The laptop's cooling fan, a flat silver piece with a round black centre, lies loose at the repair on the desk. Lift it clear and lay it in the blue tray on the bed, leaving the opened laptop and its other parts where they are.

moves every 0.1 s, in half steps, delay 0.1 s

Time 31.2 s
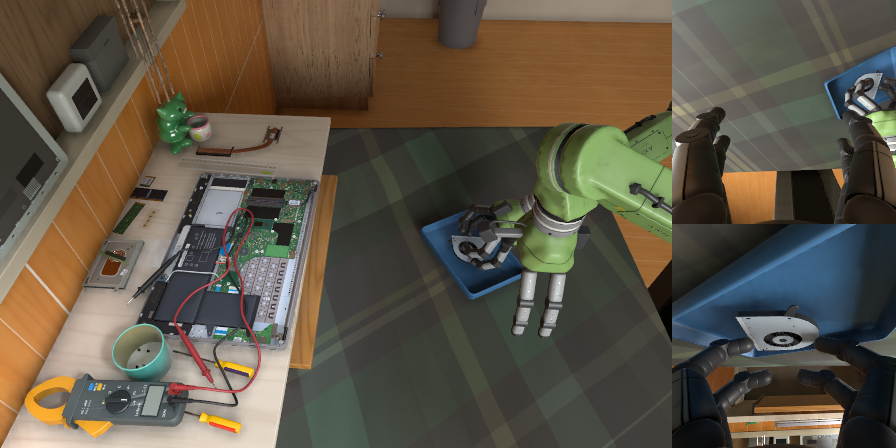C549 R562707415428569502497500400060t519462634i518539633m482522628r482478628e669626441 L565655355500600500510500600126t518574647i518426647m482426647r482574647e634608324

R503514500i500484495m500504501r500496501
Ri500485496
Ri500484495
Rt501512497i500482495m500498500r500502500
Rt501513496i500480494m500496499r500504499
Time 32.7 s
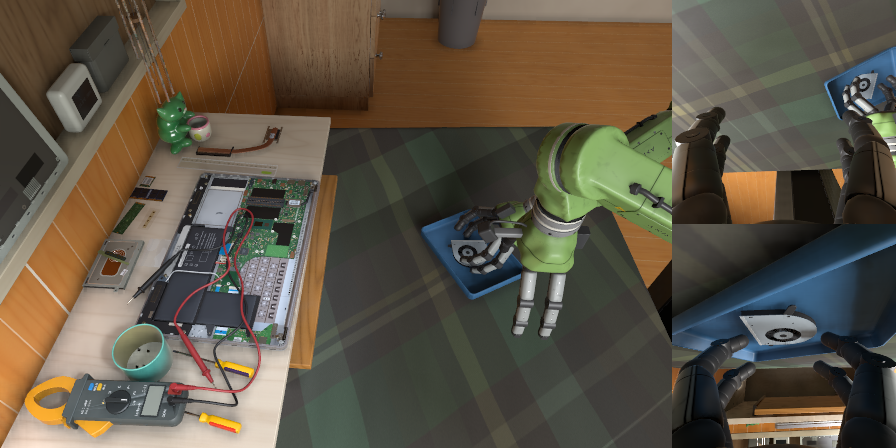C549 R564708415428570502497500400080t518453646i518549646m482543645r482457645e669626442 L565655355500600500510500600126t518574647i518426647m482426647r482574647e634608324

Rt500501499
R502498499t500500499i500498500
R502496499
R500494500t500499500
R500490500
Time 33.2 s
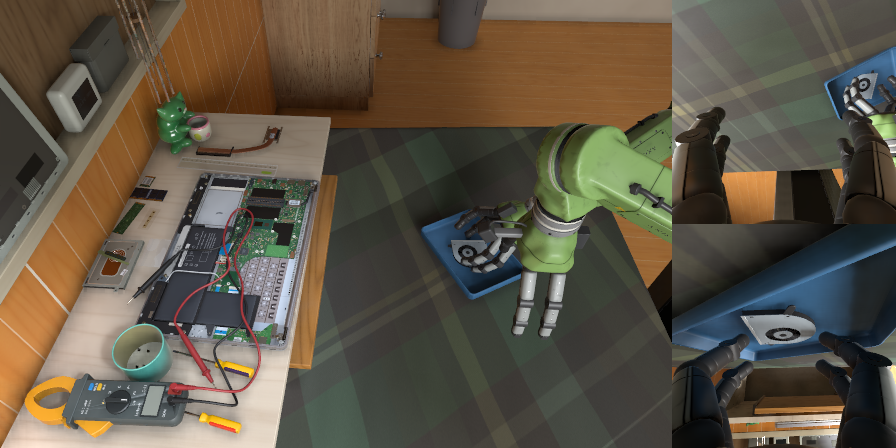C549 R564707415428569502498500400077t518454646i518547647m482546646r482454646e670626443 L565655355500600500510500600126t518574647i518426647m482426647r482574647e634608324

R503484500
R504474499
R507460499
R511446501t500495500i500505500m500506500r500494500
R518436500t500489500i500511500m500511500r500489500
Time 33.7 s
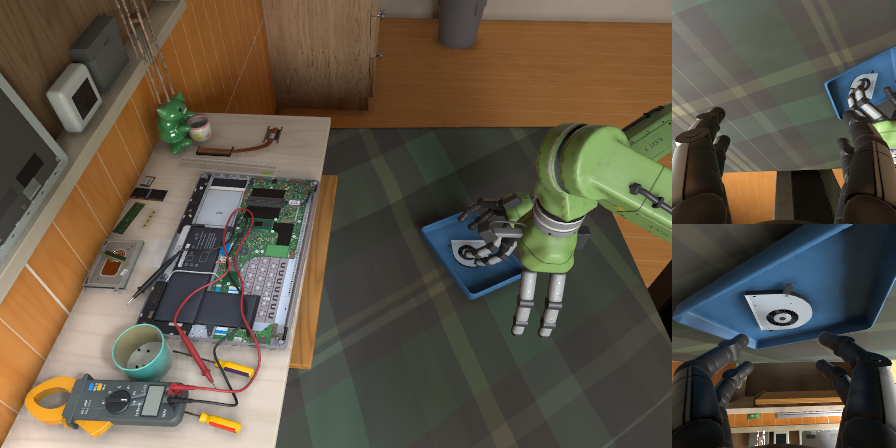C549 R566700415428570502497500400077t518453646i518547647m482546646r482454647e672624444 L565655355500600500510500600126t518574647i518426647m482426647r482574647e634608324

R528430499i500511500m500511500r500489500
R534432500
R534444500
R528458499
R518476500
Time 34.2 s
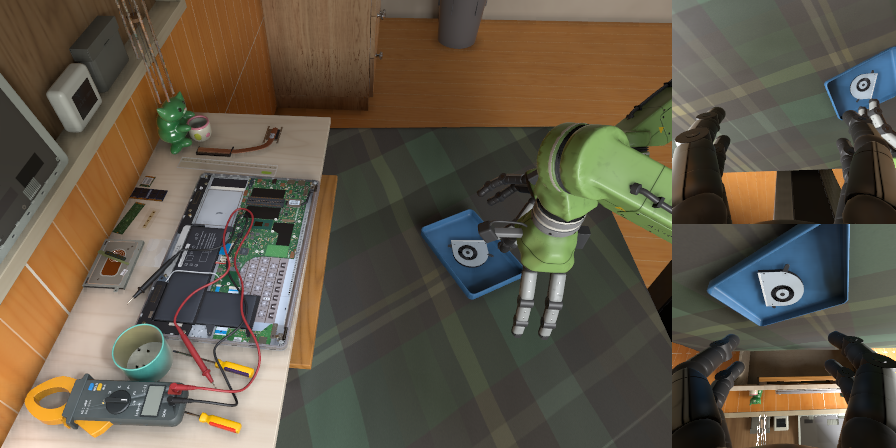C549 R573684415428570502498500400099t518443646i518558647m482558647r482442647e677616456 L566655355500600500510500600126t518574647i518426647m482426647r482574647e634608324

R508490501
hold
hold
hold
hold
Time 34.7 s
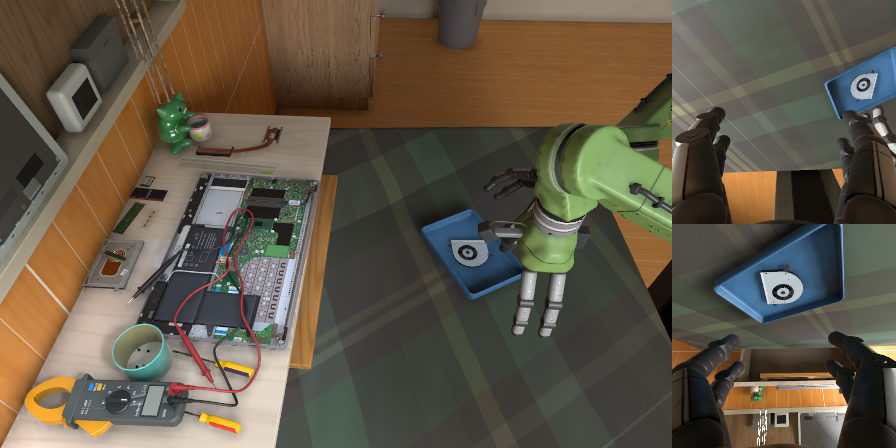C549 R575681415428569502498500400099t518443646i518558647m482558647r482442647e677614461 L566655355500600500510500600126t518574647i518426647m482426647r482574647e634608324

hold
hold
hold
hold
hold
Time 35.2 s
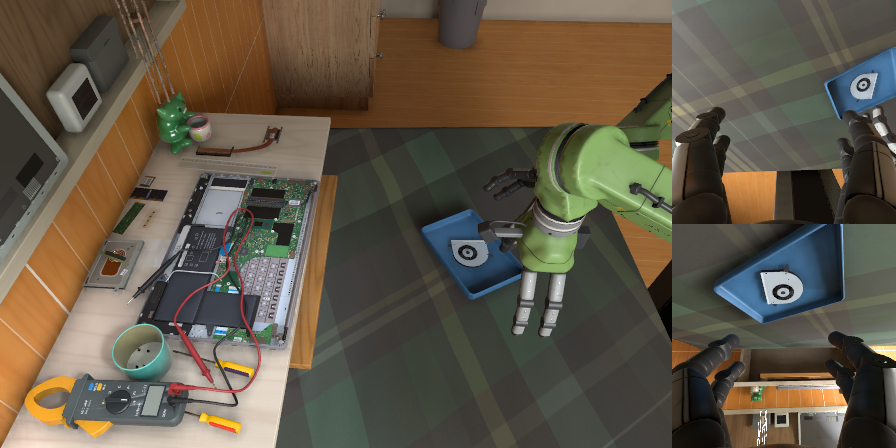C549 R575681415428569502498500400099t518443646i518558647m482558647r482442647e677614461 L565655355500600500510500600126t518574647i518426647m482426647r482574647e634608324

done
